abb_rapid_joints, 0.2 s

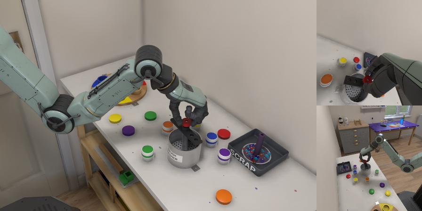R joints 42 30 104 11 -99 -14, 575 -373 167, 0 0 -100, 92 -40 0, 21, tips 19 36 148, 30 77 150, 9 75 150, -14 51 68. Torso joints 625. Base. Camera 78 -927 796, 45 65 -61, 83 -56 2
MoveAbsJ [42.4,29.8,104.5,11.5,-98.6,-13.6], vmax, fine, tool0;
g_MoveTo 20.8;
Set_thumb [19.1,36.1,148.0];
Set_index [30.3,76.8,149.7];
Set_middle [8.5,75.0,149.8];
Set_ring [-13.8,51.2,67.9];
Set_torso [624.7];
Set_base [0.0,0.0,0.0];

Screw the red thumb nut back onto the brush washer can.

MoveAbsJ [40.2,29.0,106.0,4.6,-98.1,-5.3], vmax, fine, tool0;
g_MoveTo 6.2;
Set_thumb [23.4,72.7,132.6];
Set_index [27.5,56.9,142.6];
Set_middle [7.2,56.0,140.8];
Set_ring [-13.8,51.1,68.1];
Set_base [0.1,0.0,0.0];
